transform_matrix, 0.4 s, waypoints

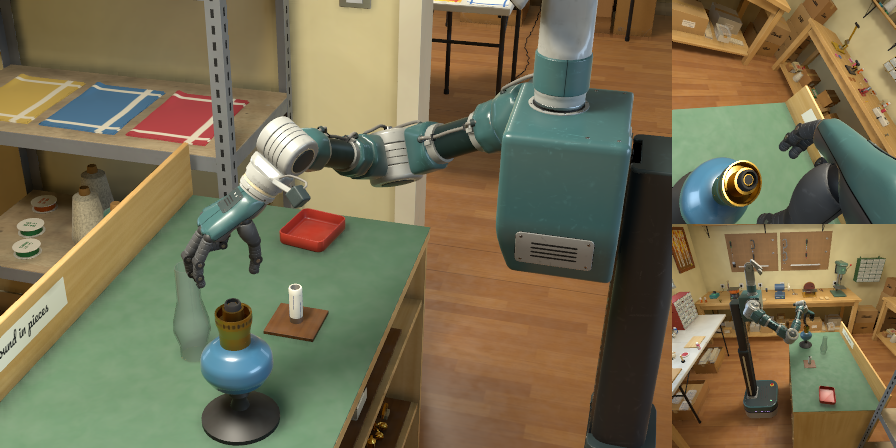R 526 82 282, 6 -4 -100, 78 63 2, 73, tips 15 3 124, 24 91 125, 6 90 126, -10 40 66, -22 39 59. Base. Camera -16 1262 1084, 26 -83 -49, -96 -29 -1
matrix: -0.625 0.778 0.058 0.526 0.778 0.628 -0.040 0.082 -0.067 0.020 -0.998 0.282; gripper: 0.073; thumb: 0.015 0.003 0.124; index: 0.024 0.091 0.125; middle: 0.006 0.090 0.126; ring: -0.010 0.040 0.066; little: -0.022 0.039 0.059
base: 0.000 0.000 0.000

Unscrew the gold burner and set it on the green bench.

matrix: -0.578 0.816 0.002 0.513 0.816 0.578 -0.006 0.096 -0.006 -0.002 -1.000 0.290; index: 0.024 0.091 0.126; middle: 0.006 0.091 0.126
base: 0.000 -0.001 0.000
